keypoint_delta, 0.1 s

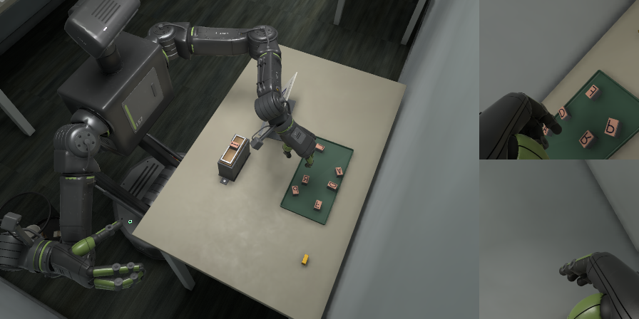R -244 711 235, 84 24 49, 53 -17 -83, 96, tips 15 -12 123, 21 106 124, 4 106 125, -13 107 122, -28 104 102. L 149 961 582, 6 99 11, -84 -1 54, 30, tips 15 -16 125, 15 -78 126, 6 -43 74, -10 -41 66, -21 -39 59. Base. Camera 1079, -2 85 52, 100 3 0

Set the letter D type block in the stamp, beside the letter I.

R500500500500501500500500500 L536522472522494522513493525t500500500i500500500m500500500r500500500l500500499 B500500500
